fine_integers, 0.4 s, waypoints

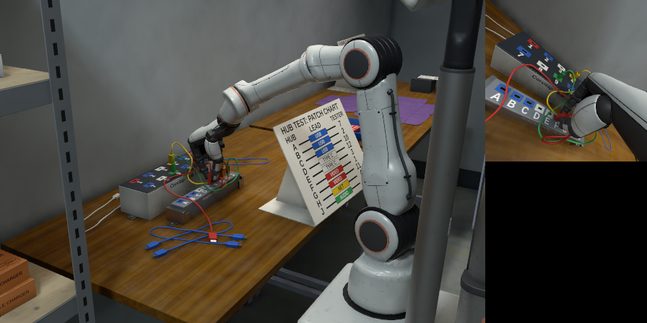R 648 -153 959, 0 -18 -98, 99 -13 2, 0, tips 21 51 176, 23 77 178, 9 64 89, -14 61 79, -31 60 72. Base. Camera -224 1035 1560, 50 -79 -36, -84 -54 1
64765,-15264,95896,22549,19847,-1792,0,2064,5052,17646,2304,7671,17827,905,6408,8928,-1420,6109,7920,-3116,5955,7184,0,0,0

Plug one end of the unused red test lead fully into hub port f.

64373,-15364,94804,22600,19889,-1782,0,2362,7695,16747,2802,5022,16724,902,6400,8954,-1451,6056,7956,-3027,5887,7270,3,2,-1
